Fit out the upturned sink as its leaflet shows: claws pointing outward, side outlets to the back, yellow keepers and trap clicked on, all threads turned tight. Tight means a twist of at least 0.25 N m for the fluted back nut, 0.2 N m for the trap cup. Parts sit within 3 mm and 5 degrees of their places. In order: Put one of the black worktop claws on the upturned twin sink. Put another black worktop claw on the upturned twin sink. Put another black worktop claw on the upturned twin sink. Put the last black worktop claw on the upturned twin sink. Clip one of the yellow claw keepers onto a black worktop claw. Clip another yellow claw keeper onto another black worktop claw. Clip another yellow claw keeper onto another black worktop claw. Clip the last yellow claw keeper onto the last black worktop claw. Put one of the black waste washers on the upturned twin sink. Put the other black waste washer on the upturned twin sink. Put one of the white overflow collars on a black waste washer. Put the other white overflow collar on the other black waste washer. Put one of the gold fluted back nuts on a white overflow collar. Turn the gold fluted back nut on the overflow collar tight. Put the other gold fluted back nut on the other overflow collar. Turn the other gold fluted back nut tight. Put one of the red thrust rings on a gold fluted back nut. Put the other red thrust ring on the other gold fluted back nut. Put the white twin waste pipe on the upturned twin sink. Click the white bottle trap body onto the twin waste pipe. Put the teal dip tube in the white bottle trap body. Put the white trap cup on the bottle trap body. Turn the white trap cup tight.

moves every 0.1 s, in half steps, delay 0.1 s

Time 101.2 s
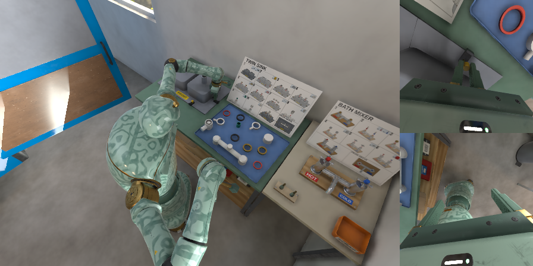C556 R506698307500600499490499400110e481657241 L523754498500600500467500406015e452684499

L498510510502500501500
L498510510
L499508506
L499508502
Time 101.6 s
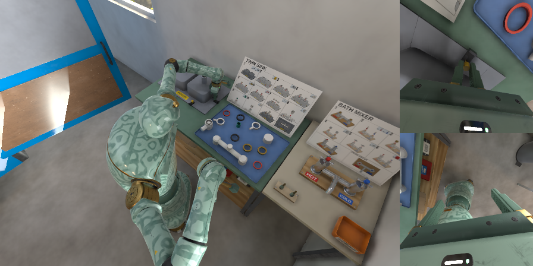C556 R506698307500600499490499400110e481657241 L523756500500600501467500406015e453684499

L499512502
L499516502
L500518500
L498512499
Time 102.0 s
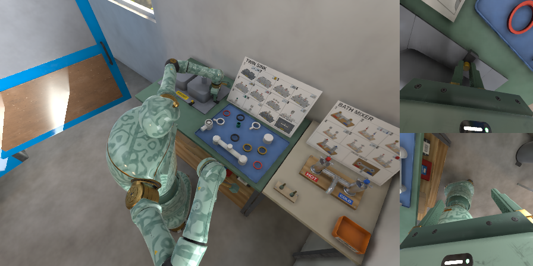C556 R506698307500600499490499400110e481657241 L523759500500600500467500406015e453685499

hold
hold
hold
L498512499
